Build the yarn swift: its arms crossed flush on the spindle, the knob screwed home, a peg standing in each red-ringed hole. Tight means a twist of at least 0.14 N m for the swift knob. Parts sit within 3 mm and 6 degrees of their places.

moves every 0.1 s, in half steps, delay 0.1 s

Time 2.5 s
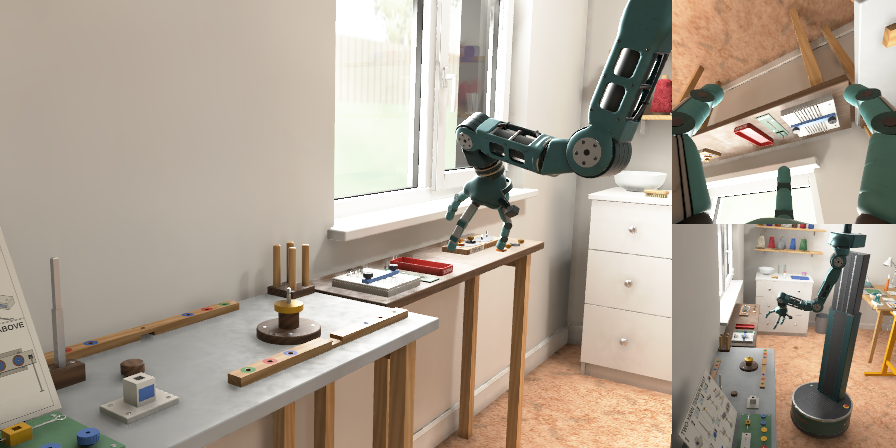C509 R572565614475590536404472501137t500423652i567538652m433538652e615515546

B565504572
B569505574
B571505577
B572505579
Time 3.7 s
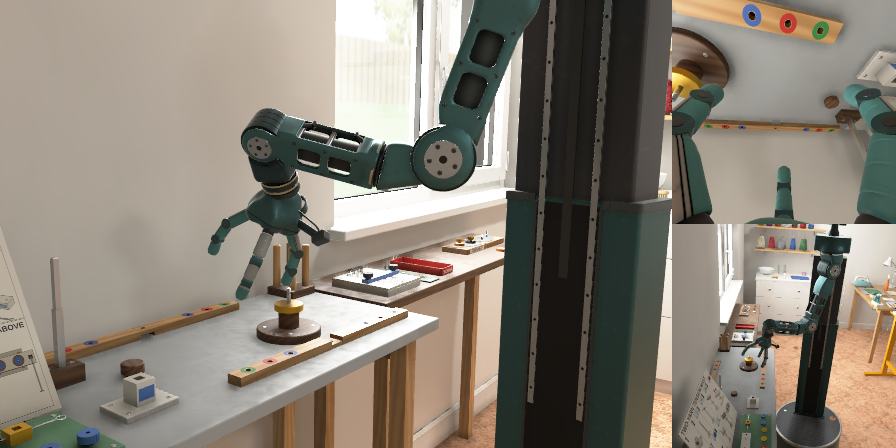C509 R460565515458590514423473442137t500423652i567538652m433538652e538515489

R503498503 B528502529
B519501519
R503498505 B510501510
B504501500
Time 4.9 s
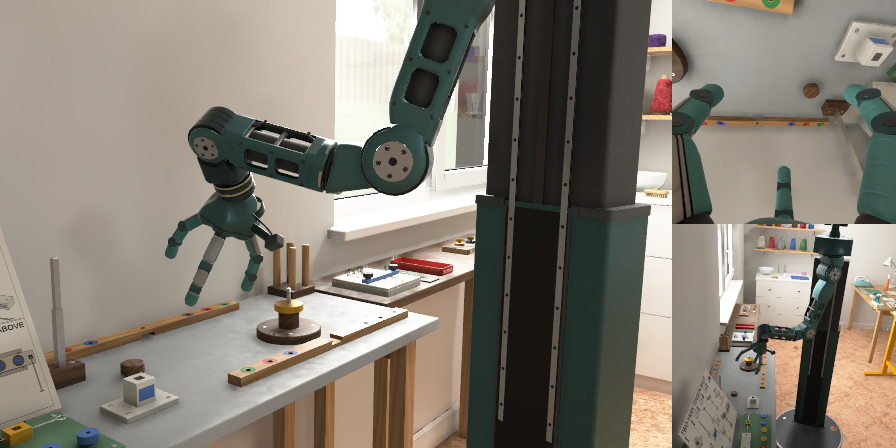C509 R446565510460590517418473450137t500423652i567538652m433538652e520515474

B536497415
R498500500500502500500 B539497411
B540496411
B540496410
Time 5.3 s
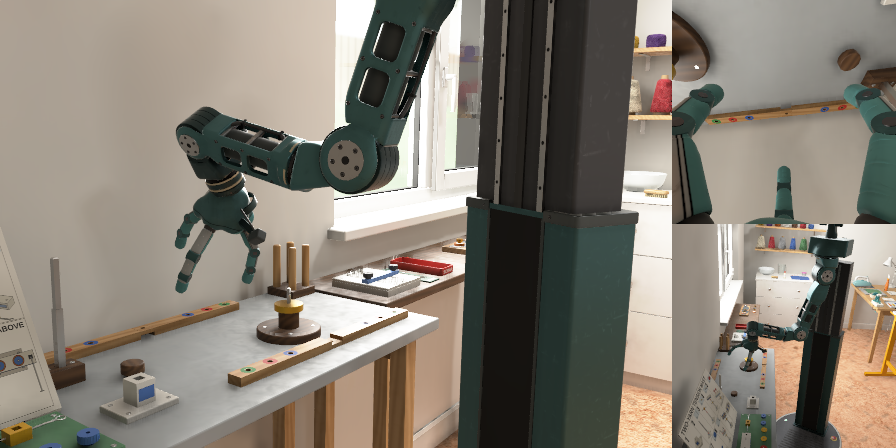C509 R442565527464590526408472471137t500423652i567538652m433538652e506515476

B539496412
B538496416
B537496420
B535496425
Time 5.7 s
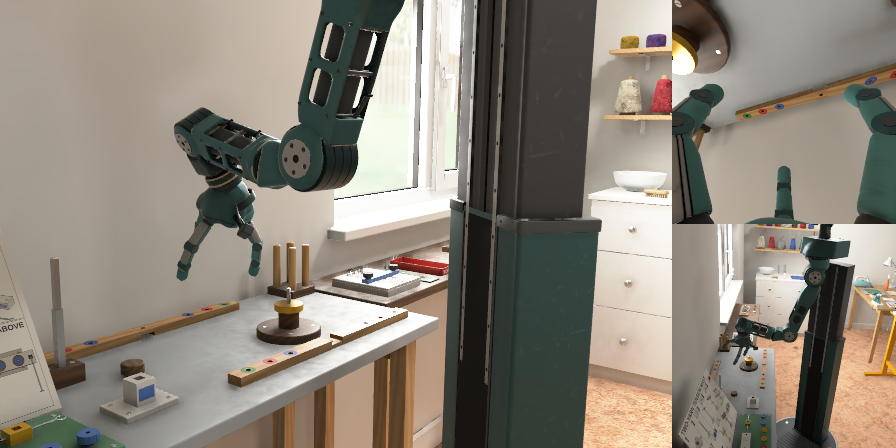C509 R443565546472590534404473494137t500423652i567538652m433538652e493515480

B532497433
B528497441
B525497450
R502500500 B520498460
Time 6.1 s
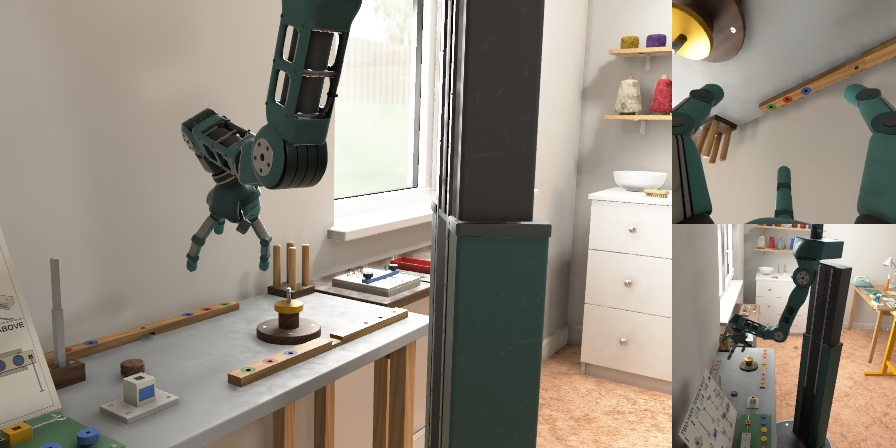C509 R447565560479590539405473513137t500423652i567538652m433538652e482515487

B515498472
R500500498500498500500 B510498480
B506498489
hold
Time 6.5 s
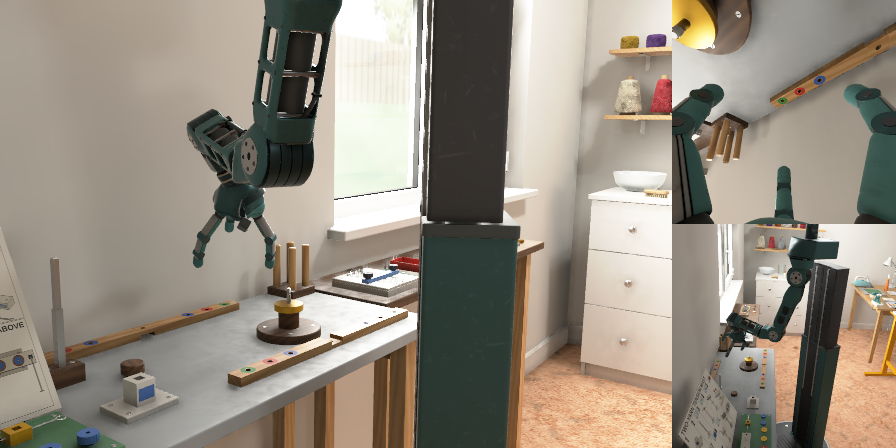C509 R449565566482590540406473520137t500423652i567538652m433538652e477515490

R502498498
hold
hold
hold
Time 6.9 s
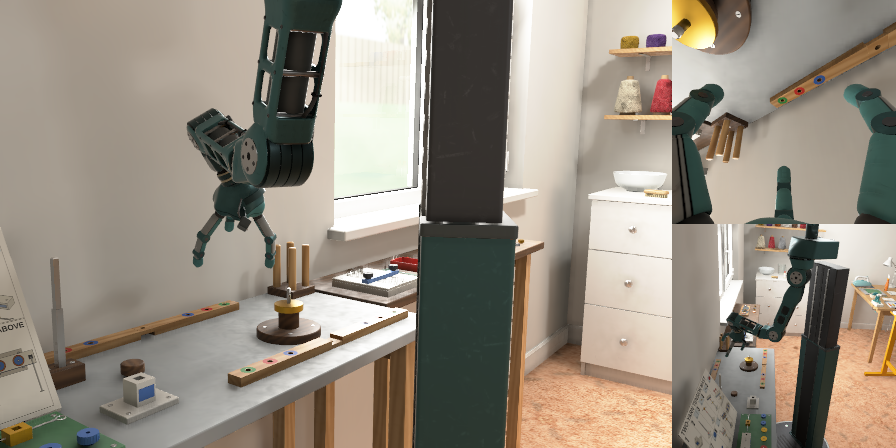C509 R449565566482590540406472520137t500423652i567538652m433538652e477515490

R498500500500502500500 B500500500
R500500500505510503500
R500500498512524506500
R499500496513548511500
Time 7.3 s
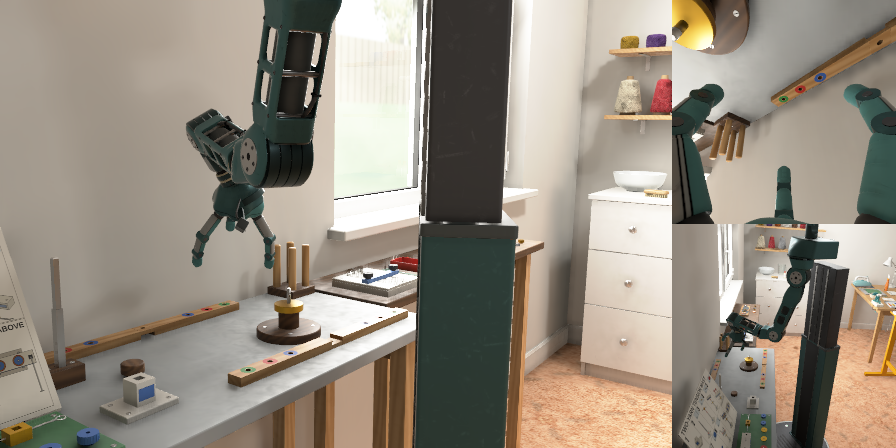C509 R448565566483589543407471524137t500423652i567538652m433538652e477515490

R497500497512570518500
R498500498513588530500
R498502500514600542500
R500500500505602548500
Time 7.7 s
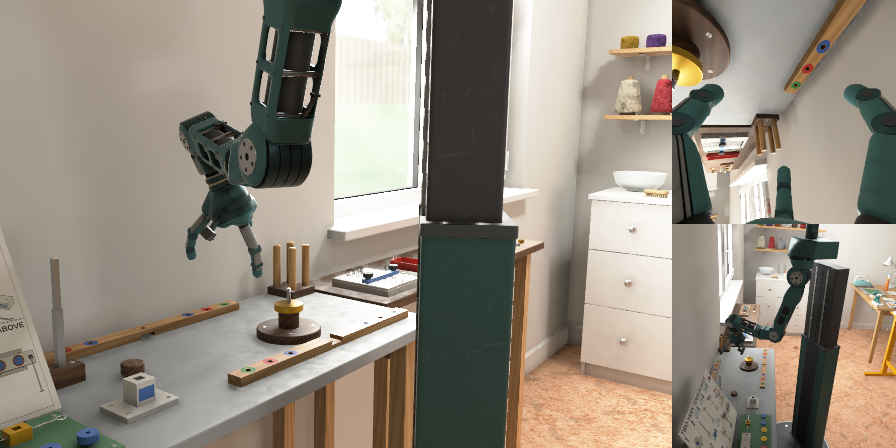C509 R448565566496582557438453563137t500423652i567538652m433538652e476515490

R500500502493602551500
R501498504478600548500
R501498504467598544500
R499498506457600538500
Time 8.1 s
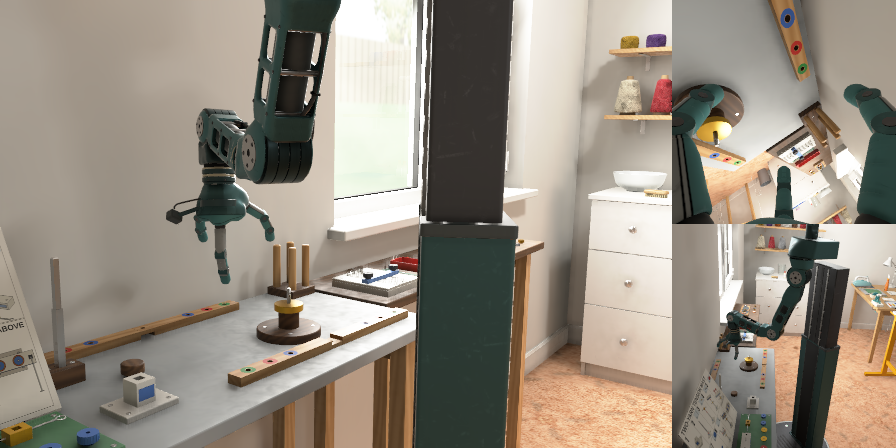C509 R448565566508587548514451586137t500423652i567538652m433538652e477514494

R499498506452602531500
R501498506457604528500
R503498503469606525500
R502502500482606520500
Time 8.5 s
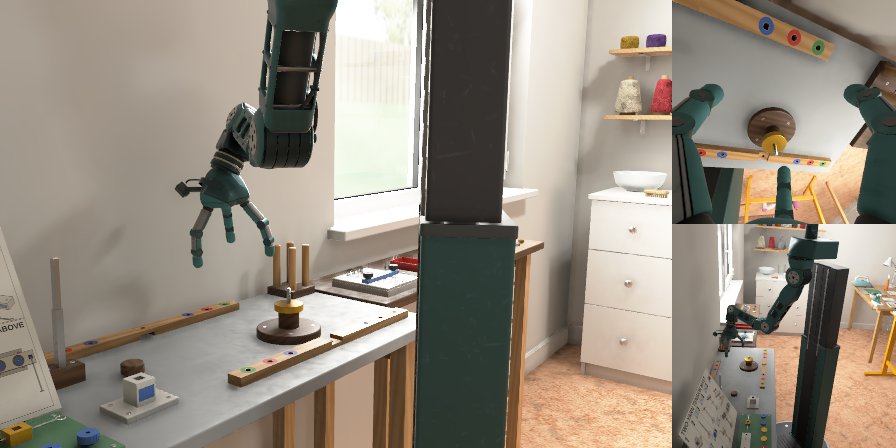C509 R448565566510598515574482565137t500423652i567538652m433538652e477510507

R501510496489608517500
R497532495495606513500
R490554492500600510500
R467576481501580504500
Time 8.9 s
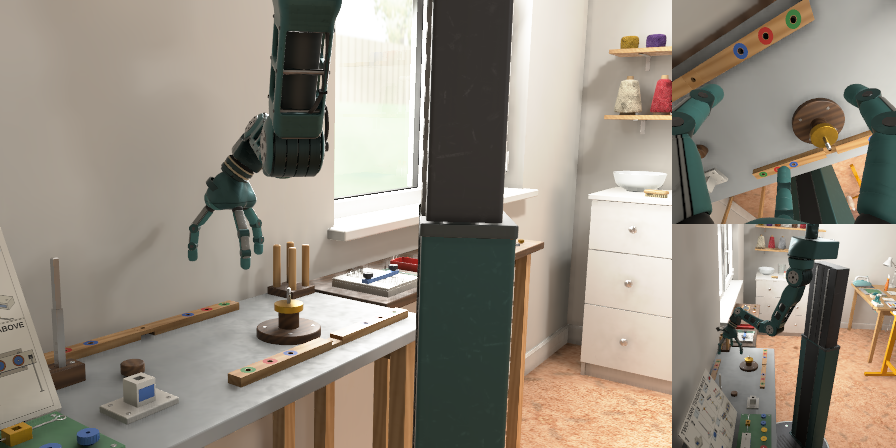C509 R448568566502600500600498494137t500423652i567538652m433538652e482513501

R446586469500558500500
R427588459502534500500
R420584454504514499500
R436564463
